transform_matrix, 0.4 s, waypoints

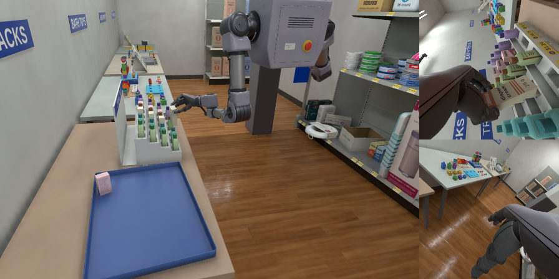R 432 -248 468, 0 0 -100, 100 0 0, 96, tips 15 -12 123, 26 105 124, 5 106 125, -16 106 122, -40 102 103. L 395 389 232, 3 91 -41, -98 -6 -21, 36, tips 15 -20 124, 23 -71 125, 5 -71 125, -12 -43 56, -28 -39 51. Base. Camera -977 758 742, 82 -36 -44, -38 -92 3
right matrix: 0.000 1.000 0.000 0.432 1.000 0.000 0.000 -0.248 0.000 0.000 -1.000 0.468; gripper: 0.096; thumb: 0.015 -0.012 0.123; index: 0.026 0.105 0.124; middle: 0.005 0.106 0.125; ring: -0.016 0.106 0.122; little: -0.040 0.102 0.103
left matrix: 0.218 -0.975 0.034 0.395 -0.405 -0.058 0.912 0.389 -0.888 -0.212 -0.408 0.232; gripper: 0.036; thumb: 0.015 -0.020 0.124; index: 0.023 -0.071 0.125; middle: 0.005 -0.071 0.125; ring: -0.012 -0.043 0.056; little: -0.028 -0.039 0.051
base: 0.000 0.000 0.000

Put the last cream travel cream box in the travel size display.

right matrix: 0.000 1.000 0.000 0.433 1.000 0.000 0.000 -0.248 0.000 0.000 -1.000 0.468
left matrix: -0.027 -0.988 0.152 0.428 -0.261 0.154 0.953 0.391 -0.965 -0.014 -0.262 0.191; gripper: 0.022; thumb: 0.016 -0.031 0.122; index: 0.023 -0.065 0.124; middle: 0.005 -0.065 0.124; ring: -0.012 -0.042 0.056; little: -0.027 -0.040 0.051
